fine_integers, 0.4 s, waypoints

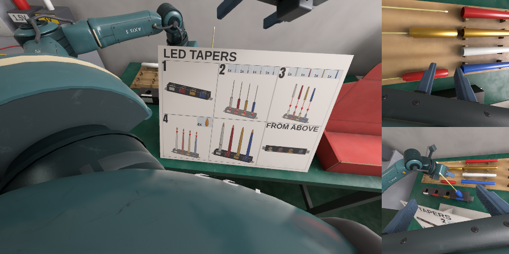R 422 241 321, 17 75 -65, 88 -41 -25, 110. L 469 458 76, 34 -5 -94, 41 -89 19, 34. Base. Head 46 52. Camera 82 54 430, 43 45 -78, 72 -70 0
42193,24106,32067,-20882,-11626,-7384,11000,46944,45806,7623,28976,6733,4919,3441,0,0,0,8006,9003

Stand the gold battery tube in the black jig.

42199,24112,32085,-20879,-11625,-7381,11000,47713,47735,7373,26873,13568,2492,3442,-1,1,0,8003,9001
